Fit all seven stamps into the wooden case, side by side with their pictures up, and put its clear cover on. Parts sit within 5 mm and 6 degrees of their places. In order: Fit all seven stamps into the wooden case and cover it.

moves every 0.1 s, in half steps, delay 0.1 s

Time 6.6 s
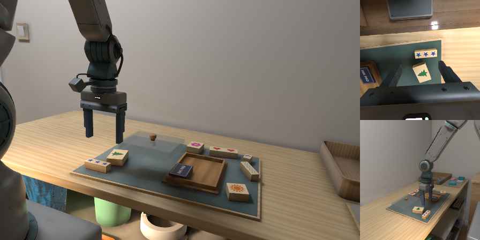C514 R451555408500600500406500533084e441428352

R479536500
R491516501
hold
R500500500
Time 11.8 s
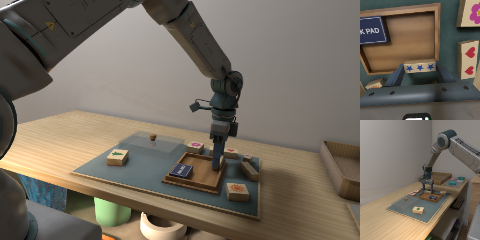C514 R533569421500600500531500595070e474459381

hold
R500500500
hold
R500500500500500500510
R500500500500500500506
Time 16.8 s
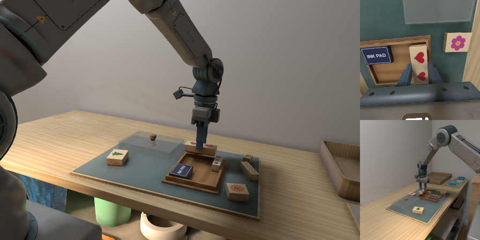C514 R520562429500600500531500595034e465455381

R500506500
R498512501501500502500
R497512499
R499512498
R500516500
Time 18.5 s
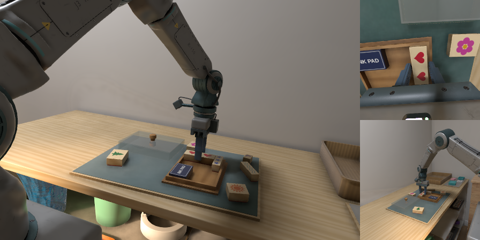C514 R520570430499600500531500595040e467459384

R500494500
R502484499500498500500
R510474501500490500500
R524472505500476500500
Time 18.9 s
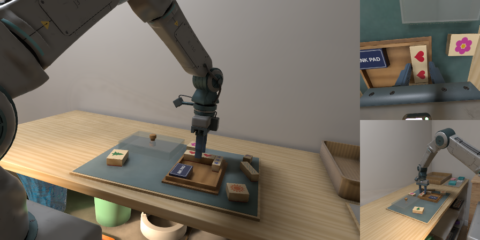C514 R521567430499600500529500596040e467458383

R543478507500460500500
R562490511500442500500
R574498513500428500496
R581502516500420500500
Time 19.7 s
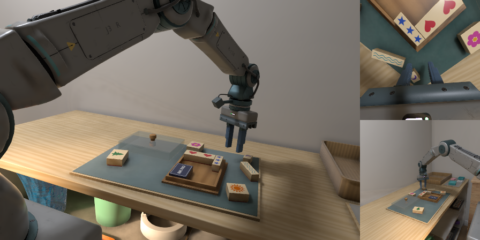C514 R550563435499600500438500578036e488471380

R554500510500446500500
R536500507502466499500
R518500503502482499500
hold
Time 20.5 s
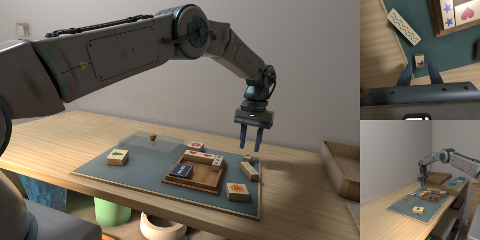C514 R560564437500600500413500550036e498484379

R500514500
R500520500
R500524500
R500522500
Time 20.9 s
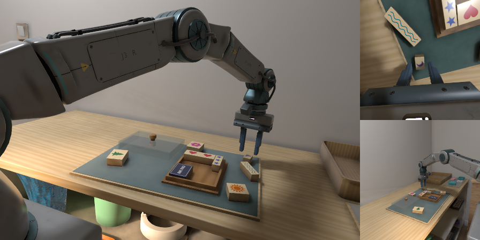C514 R560567437500600500414500550036e499485379

R499520498
R499514498
R500506500
hold
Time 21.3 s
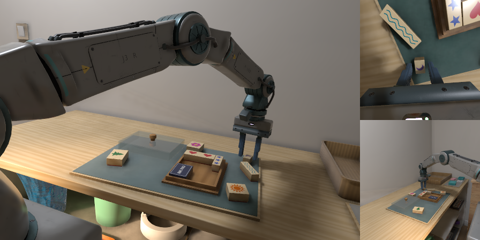C514 R560570437500600500414500550036e499487379

hold
R500498500500498500464
hold
R500500500500500500500
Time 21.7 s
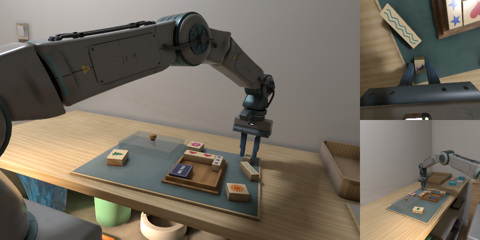C514 R560570437500600500413500550022e499487379

hold
R499498498
R495486496
R487472494500498500500
R471458486500494500500
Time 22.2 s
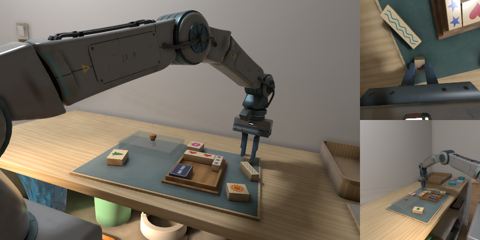C514 R560569436500600500413500550022e499486379

R454454476500492500500
R435464464500490500500
R422484457500486500500e449410479
R418496455498484501500
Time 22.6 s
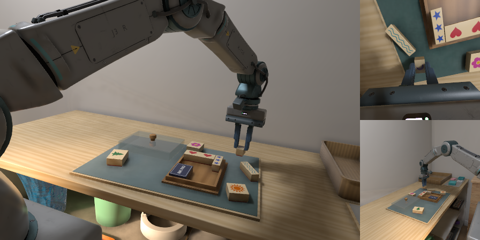C514 R550561431500600500411500545022e492469375

R418500455498486501500
R425500458498488501500
R435500464500488500500
R454502476500492500500
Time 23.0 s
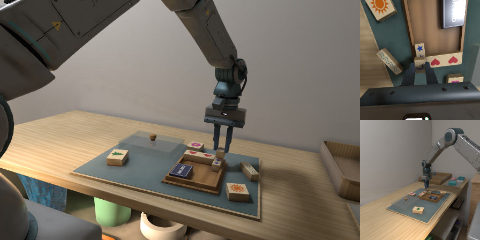C514 R533561422500600500406500535022e482454370

R472500484498496501500
R489500493
hold
R500500500
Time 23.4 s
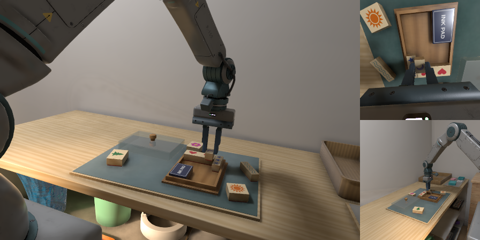C514 R526561418500600500405500531022e478449368

hold
R500500500
R498506501
R498510501503498501500
R498514501
R502516499
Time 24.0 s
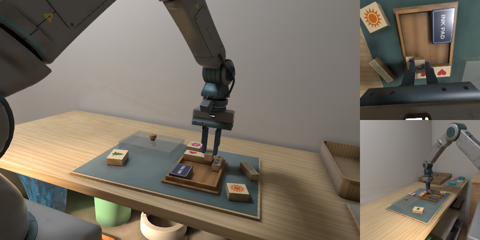C514 R526562418500600500405500530022e479449368

R503518501
R503518501
R503516501
R500512500
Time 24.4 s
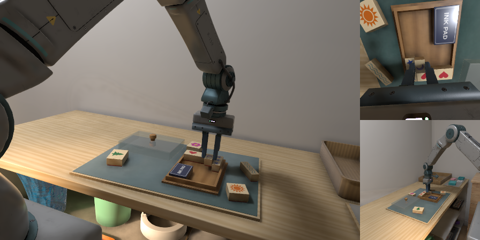C514 R526566418500600501405499530022e480451369

R500506500
hold
hold
R500500500500500500510
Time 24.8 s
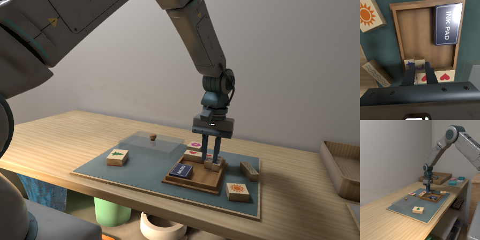C514 R526567418500600501405499530022e481452370

R500500500500500500506
hold
hold
R500498500
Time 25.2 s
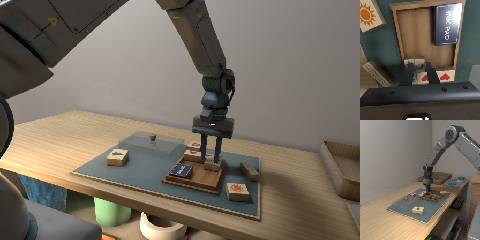C514 R526567418500600501405500530028e481452370

R498490501
R499482505
R496482521499502498500
R492486539499504498532
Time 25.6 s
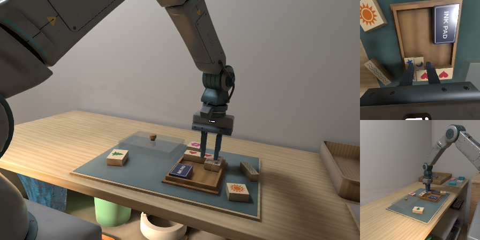C514 R526565419500600501405500530028e480451369

R486494564500504500500
R483498583500504500500
R481500594500504500500
R478500598500504500500
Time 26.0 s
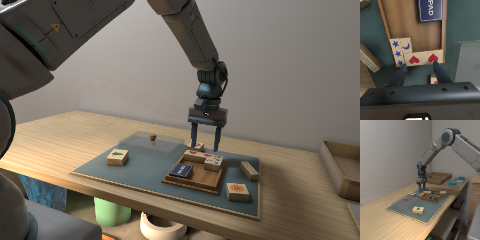C514 R523564434500600500406500533060e478456376

R480500590500506500500
R485500578
R488500555
R493500532501502502500
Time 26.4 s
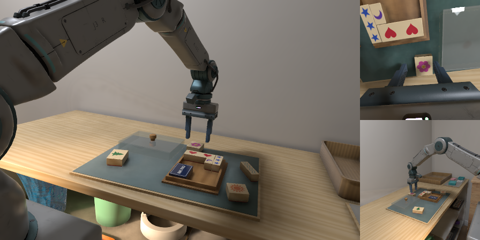C514 R519563453500600499407500536060e476467386

R496500514
hold
R500500500
hold
R500502500
R500510500
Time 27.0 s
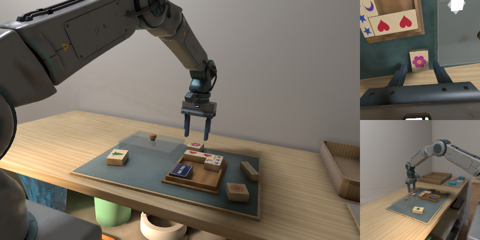C514 R519563456499600500407500537060e476471388

R502520499
R503526501
R501526502
R500524500
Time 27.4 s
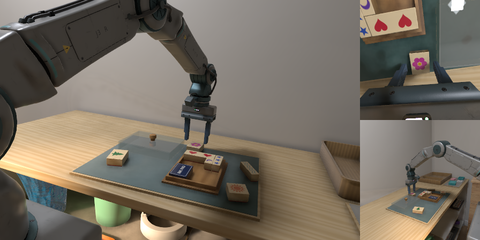C514 R519567456499600500407500537060e476473389

R499520498
R500512500
R500502500502500499460
R500498500502500499460
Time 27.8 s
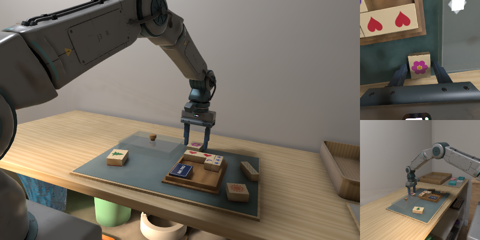C514 R519571456499600500407500537060e477475390

R500498500500500500460
R500500500500500500490
R499498498500500500490
R498486492500498500490
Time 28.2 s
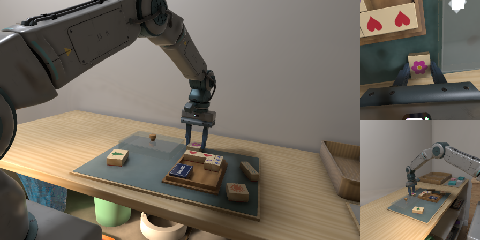C514 R519571456500600500407500537046e477474389

R497472483
R492458458500498500500
R487452434
R482464409500496500500
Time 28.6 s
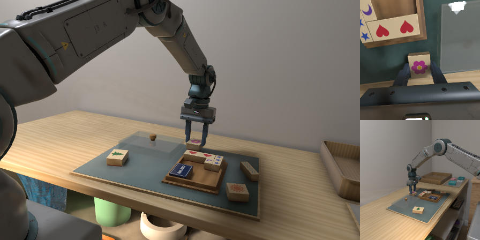C514 R518566451500600501407500536046e476467386

R479484392498494501500
R480496394498494501500
R482500409497496499500
R485500435497496499500
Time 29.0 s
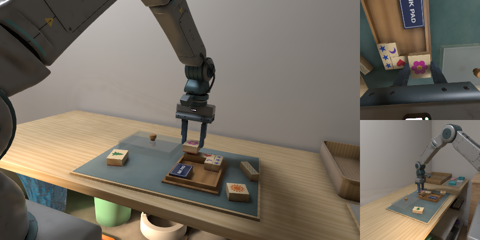C514 R514561430500600501405500532046e472450373

R491500461
R497500483
R500500496
hold
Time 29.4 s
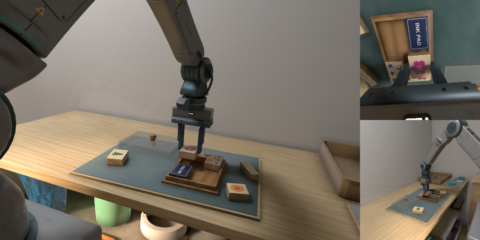C514 R511562420500600500405500531046e471445368

hold
R500506500
R497510499503500501500
R497512499
R500512500
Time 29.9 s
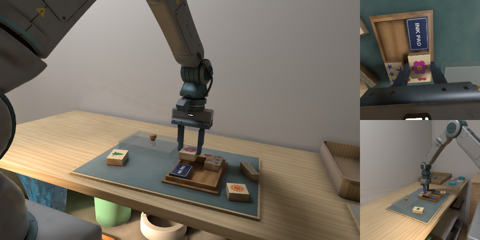C514 R511563420500600500405500531046e471446368

R500516500
R500518500
R497520499
R498518501
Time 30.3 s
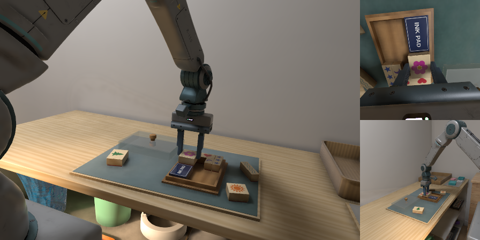C514 R511566420500600501405500531046e473447370

R498514501
R500508500
R500504500
hold
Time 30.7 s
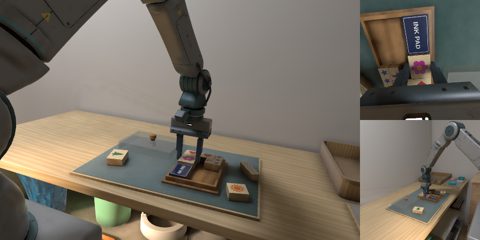C514 R511569420500600501405500531046e473449371

hold
R500500500500500500510
R500500500500500500506
hold
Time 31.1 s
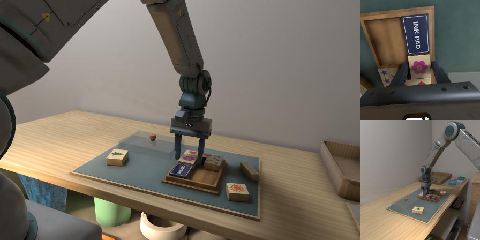C514 R511570420500600501405499531056e473449371

hold
R500494500
R500484500
R504476495
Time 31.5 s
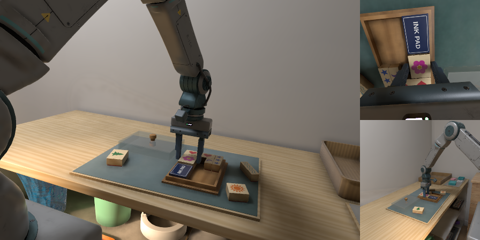C514 R511569420500600501405499531052e473449371

R509472488500498500500
R522478474500494500508
R537490456500490500500
R553496440500486500500
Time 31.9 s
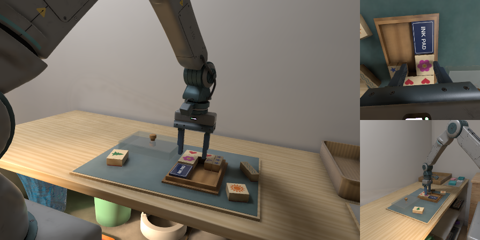C514 R514564416500600501404500528060e473446367

R562498427499484498500
R567500420499482498500
R569500419500482500500
R563500422498482501500
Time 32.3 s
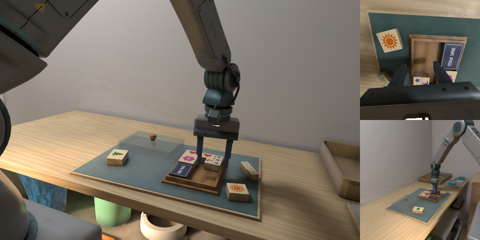C514 R528564400500600500401500515060e480444359

R557500430498484501500
R543500447500488500500
R528500465500492500500
R515500482
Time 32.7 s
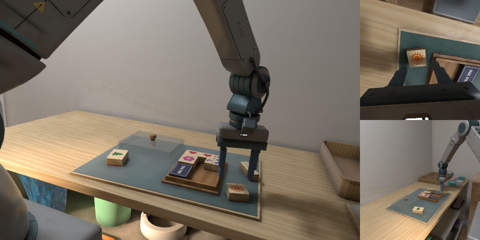C514 R539564386500600500400500505060e487444350

hold
hold
R500498500
hold
hold
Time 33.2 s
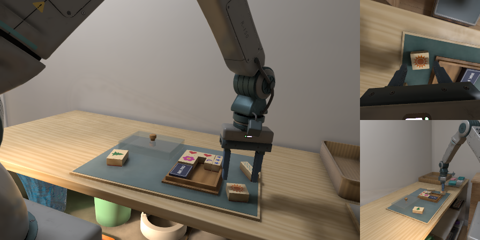C514 R540564385500600500400500504060e488444349

R500510500
R499520498
R497528499
R498528501
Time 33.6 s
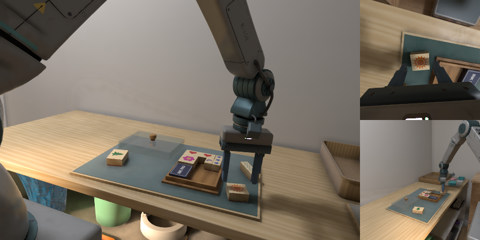C514 R540566385500600500400500504060e489445350

R500526500
R500520500
R500512500
R500502500
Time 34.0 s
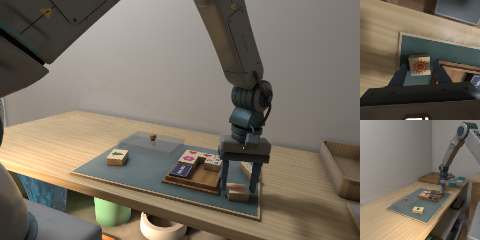C514 R540571385500600500400500504060e492448351

hold
R500498500500500500460
R500500500500500500460
R500500500500500500460
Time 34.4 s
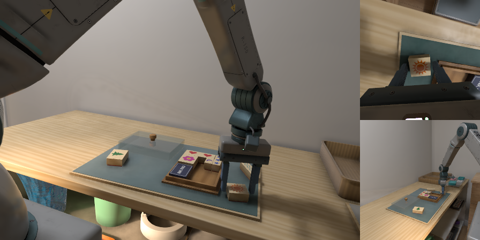C514 R540571385500600500400500504046e492448352

R500500500500500500490
R498498501500500500490
R496486505500500500490
R493472511500504500500
R484458525500510500500
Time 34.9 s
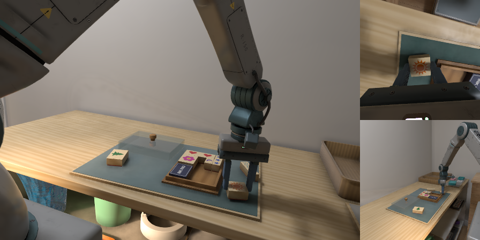C514 R539569386500600500400500504046e491447351

R473454541500514500500
R461468557500520500500
R456486567500524500500
R459496565500522500500
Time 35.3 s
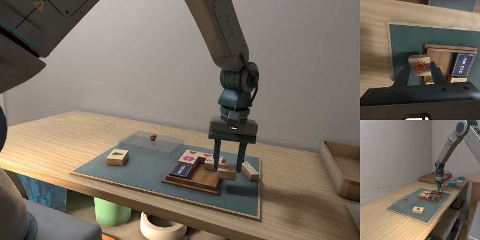C514 R532562395500600500401500517046e484443354

R463500556500518500500
R475500540500514500500
R484500525500510500500
R493500511
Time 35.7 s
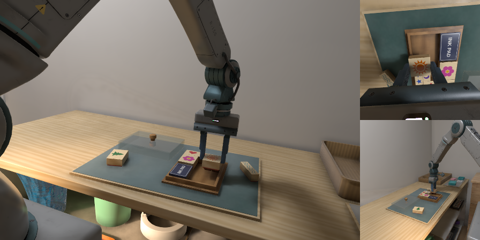C514 R526562406500600500404500530046e479445361

hold
hold
R500506500
R500510500
R500514500
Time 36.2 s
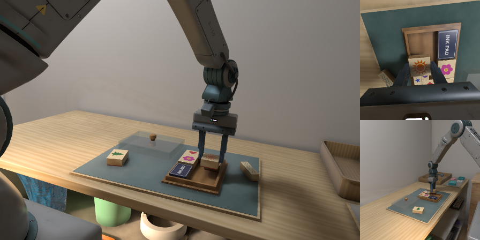C514 R525562407500600500405500531046e479445362

R499516498
R500518500
R501518502501500497500
R503516501
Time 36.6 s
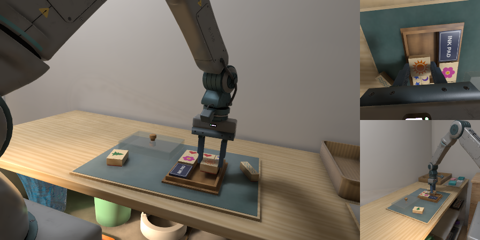C514 R525566407500600500405500531046e480447363

R500516500500500500500
R503512501
R501508502
R500504500
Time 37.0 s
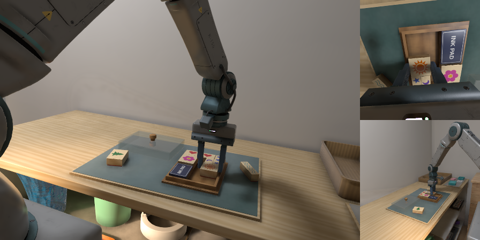C514 R526569407500600500405500531046e481448365

hold
hold
R500502500500500500510
R500502500500500500506
hold
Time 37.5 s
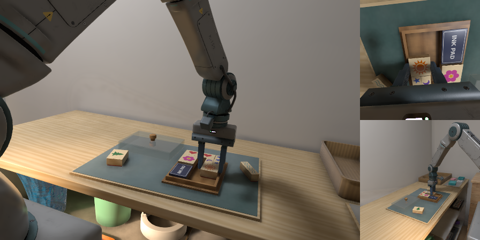C514 R526569407500600500405500531048e481449365

hold
R499494498
R500482500
R508474502500496500500
